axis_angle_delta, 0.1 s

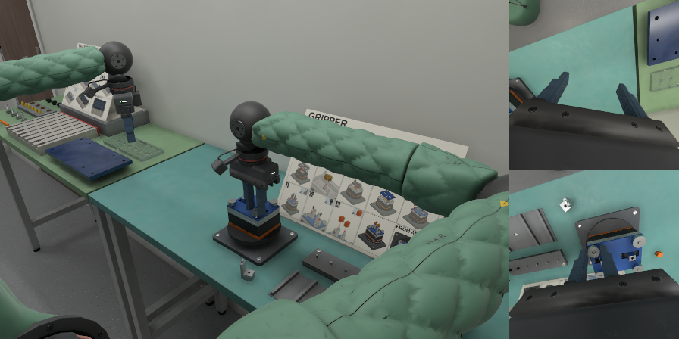R 695 9 977, 0 0 -100, 26 97 0, 24. L 785 459 1064, 0 0 -100, 71 71 0, 88. Camera 6 -388 1487, 77 44 -46, 47 -88 -5

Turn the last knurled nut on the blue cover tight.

right position: 0.0 -0.1 -0.3; rotation: 0.00 0.00 1.00 28.0
left position: 0.0 0.0 0.0
